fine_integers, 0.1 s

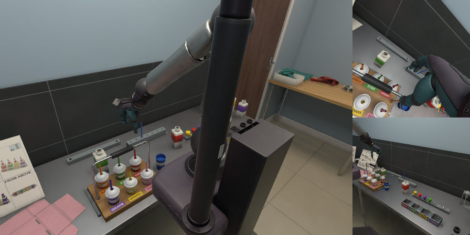R 415 91 338, 0 0 -100, 100 0 0, 73, tips 15 3 125, 24 91 126, 6 90 126, -10 41 66, -22 39 59. Base. Camera -253 426 828, 64 -57 -52, -64 -77 5
41502,9133,33835,22164,22238,-33,7294,1500,254,12461,2360,9058,12563,609,9038,12566,-981,4052,6629,-2172,3924,5922,0,0,0

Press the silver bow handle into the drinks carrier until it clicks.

done
